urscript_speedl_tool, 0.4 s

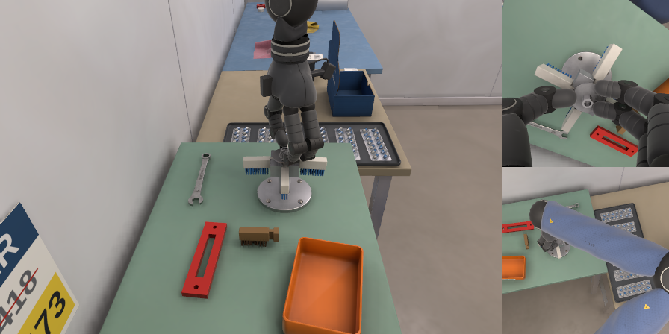R 51 378 557, -1 100 -1, 36 -1 -93, 21, tips 0 -22 158, 15 21 160, -15 21 161. Base. Camera 1360, -3 59 80, 100 5 0

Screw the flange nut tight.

speedl(in_tool([-0.009, -0.012, 0.001, -0.01, 0.01, -1.84]), a=5)
rq_move(221)
set_thumb([0.000, 0.000, 0.000])
set_index([0.000, 0.000, 0.000])
set_middle([0.000, 0.000, 0.000])
set_base([0.000, 0.000, 0.000])
